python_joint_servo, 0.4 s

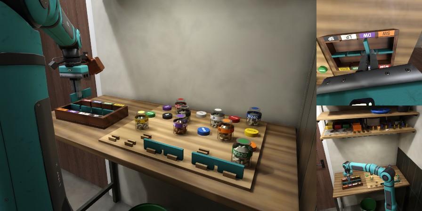R joints -41 2 101 0 78 33, 523 399 112, 0 -1 -100, -15 99 -1, 7. Camera -65 -295 331, 84 44 -31, 46 -89 -2
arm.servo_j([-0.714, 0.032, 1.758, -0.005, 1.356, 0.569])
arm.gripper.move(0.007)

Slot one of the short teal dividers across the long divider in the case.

arm.servo_j([-0.738, 0.079, 1.749, -0.002, 1.308, 0.727])
arm.gripper.move(0.000)
